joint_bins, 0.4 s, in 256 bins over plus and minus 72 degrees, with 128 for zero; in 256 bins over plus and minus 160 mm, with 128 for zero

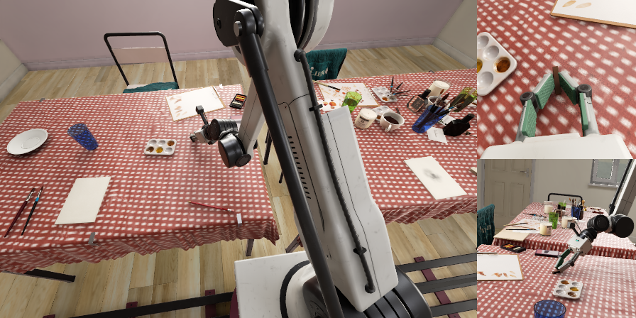R joints -19 48 164 24 45 -32, 687 303 19, 57 50 -65, 66 -75 0, 9. Torso joints 253. Camera 53 190 670, 59 -8 -80, -13 -99 0

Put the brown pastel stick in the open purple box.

137 120 114 138 138 111 14 128
